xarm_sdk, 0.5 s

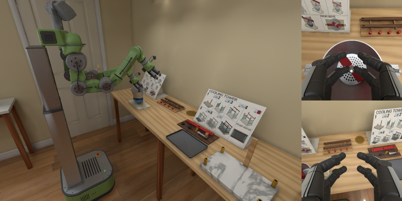R 619 -308 380, 67 -8 -74, -11 -99 0, 25, tips 19 -21 146, 18 20 146, -18 20 147, -18 -20 147. L 640 13 185, 56 1 -83, -1 -100 -1, 25, tips 18 21 147, 18 -20 146, -18 -11 144, -18 11 144. Base. Camera -40 -1219 668, 50 76 -41, 84 -55 1
right.set_servo_cartesian([619.5, -307.5, 379.6, 179.6, -42.7, -6.0])
right.set_gripper_position(167)
right.move_thumb(18.8, -20.8, 146.4)
right.move_index(18.4, 20.0, 146.3)
right.move_middle(-18.4, 20.1, 146.7)
right.move_ring(-18.4, -20.3, 146.8)
left.set_servo_cartesian([639.7, 12.6, 184.7, -179.0, -33.9, -1.1])
left.set_gripper_position(167)
left.move_thumb(18.4, 20.7, 147.0)
left.move_index(18.4, -20.1, 146.4)
left.move_middle(-18.4, -11.2, 144.0)
left.move_ring(-18.4, 11.1, 143.7)
base.move(0.0, 0.0, 0.0)

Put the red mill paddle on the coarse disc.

right.set_servo_cartesian([619.3, -307.3, 379.8, 179.6, -42.7, -6.0])
right.set_gripper_position(166)
right.move_index(18.4, 19.5, 146.3)
right.move_middle(-18.4, 20.2, 146.6)
right.move_ring(-18.4, -20.4, 146.8)
left.set_servo_cartesian([639.3, 12.4, 175.5, -179.0, -33.9, -1.1])
left.set_gripper_position(166)
left.move_thumb(18.4, 20.8, 147.0)
left.move_index(18.4, -20.9, 146.9)
left.move_middle(-18.4, 5.3, 135.5)
left.move_ring(-18.4, -5.4, 135.3)
